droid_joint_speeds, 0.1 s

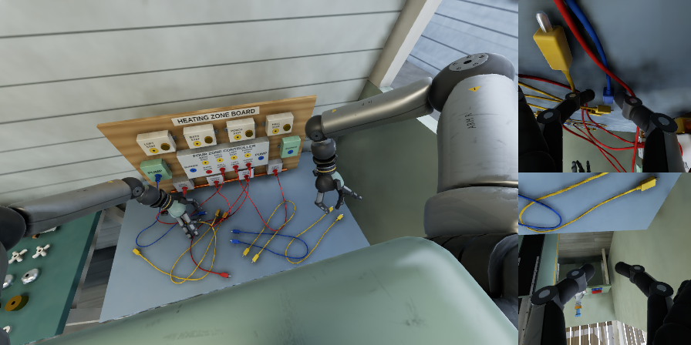R joints 105 43 -137 107 -79 25 -133, 329 -347 187, -57 -14 -81, 13 -99 8, 25, tips 0 -22 145, 23 102 129, 0 21 146, -23 101 130. L joints 71 40 -116 75 -34 27 -59, 508 174 19, -11 -57 -82, 99 -15 -3, 24, tips 0 21 145, 23 -102 130, 0 -20 147, -23 -103 129. Torso joints 857. Base. Camera 128 -18 775, 58 -15 -80, -24 -97 0

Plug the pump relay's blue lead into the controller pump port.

[0.00, 0.00, 0.00, 0.00, 0.00, 0.00, 0.00, 0.80, 0.000, 0.000, 0.000, 0.000, 0.000, 0.000, 0.000, 0.000, 0.000, 0.000, 0.000, 0.000, 0.00, 0.00, 0.00, 0.00, 0.00, 0.00, 0.00, 0.82, 0.000, 0.000, 0.000, 0.000, 0.000, 0.000, 0.000, 0.023, -0.001, 0.000, 0.000, 0.000, 0.000, 0.000, 0.000, 0.00]
